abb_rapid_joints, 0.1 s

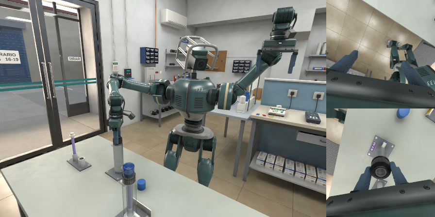R joints 114 50 -120 97 -76 77 106, 481 -279 201, 0 0 -100, 91 42 0, 47. L joints 14 142 12 85 144 -115 7, 272 395 570, 0 0 -100, 0 -100 0, 110. Torso joints 416. Base. Camera 1137 246 593, -89 -37 -26, -39 92 2
T_ROB_R: MoveAbsJ [114.4,50.2,-120.4,96.8,-75.8,77.5,106.3], vmax, fine, tool0;
T_ROB_R: g_MoveTo 46.8;
T_ROB_L: MoveAbsJ [14.1,141.8,12.3,85.1,143.7,-115.3,7.3], vmax, fine, tool0;
T_ROB_L: g_MoveTo 110.0;
Set_torso [416.3];
Set_base [0.0,0.0,0.0];

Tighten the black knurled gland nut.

T_ROB_R: MoveAbsJ [114.4,50.0,-120.5,96.7,-75.6,77.3,108.2], vmax, fine, tool0;
T_ROB_R: g_MoveTo 35.4;
T_ROB_L: MoveAbsJ [14.0,141.8,12.2,85.1,143.7,-115.3,7.3], vmax, fine, tool0;
